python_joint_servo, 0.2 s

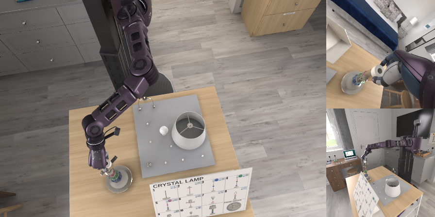R joints 109 63 87 70 -71 -59 -61, 50 -756 308, 0 1 -100, 13 -99 -2, 17, tips 14 19 104, 13 59 105, 6 37 53, -9 35 47, -18 35 43. Torso joints 724. Base. Camera 324 -924 1248, -8 42 -91, 99 12 -3
arm.servo_j([1.904, 1.100, 1.519, 1.221, -1.244, -1.022, -1.071])
arm.gripper.move(0.017)
arm.move_thumb(0.014, 0.019, 0.104)
arm.move_index(0.013, 0.059, 0.105)
arm.move_middle(0.006, 0.037, 0.053)
arm.move_ring(-0.009, 0.035, 0.047)
arm.move_little(-0.018, 0.035, 0.043)
torso.move(0.724)
base.move(0.000, 0.000, 0.000)

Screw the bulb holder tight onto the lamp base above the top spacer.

arm.servo_j([1.899, 1.167, 1.531, 1.109, -1.245, -1.011, -1.054])
arm.gripper.move(0.002)
arm.move_thumb(0.016, 0.036, 0.099)
arm.move_index(0.015, 0.042, 0.101)
arm.move_little(-0.018, 0.035, 0.042)
